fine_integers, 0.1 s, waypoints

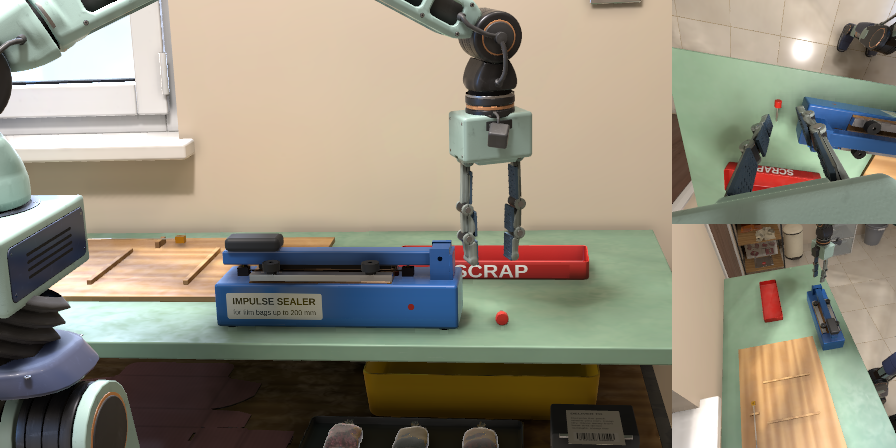R 356 -565 115, 4 1 -100, -41 91 -1, 45. Base. Camera -1110 -613 504, 96 17 -23, 16 -99 -5
35561,-56540,11549,-6513,30321,-4,4461,0,0,0

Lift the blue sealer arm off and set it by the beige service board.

36178,-53848,15614,-11490,28911,-7,4823,-6,3,2
